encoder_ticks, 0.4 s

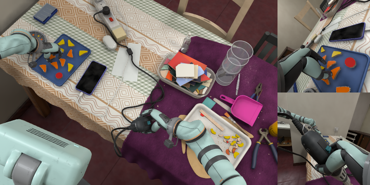R joints 105 63 -103 104 -15 38 122, 453 -32 160, -49 44 -75, 48 86 19, 22, tips 13 17 103, 17 54 106, 2 49 104. L joints 7 83 -4 105 95 -53 13, 481 443 50, 0 0 -100, -95 30 0, 15, tips 13 -20 105, 13 -58 106, 5 -36 62. Torso joints 171. Base. Camera 126 -202 1155, 38 23 -90, 63 -77 7
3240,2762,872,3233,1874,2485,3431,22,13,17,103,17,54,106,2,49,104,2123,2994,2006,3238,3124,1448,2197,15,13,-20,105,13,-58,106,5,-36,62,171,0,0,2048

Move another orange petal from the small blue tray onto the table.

3243,2764,870,3236,1873,2484,3433,7,15,28,102,17,46,104,3,48,104,2357,2897,1880,3080,3177,1347,2094,15,13,-20,105,13,-59,106,5,-37,62,171,0,0,2048
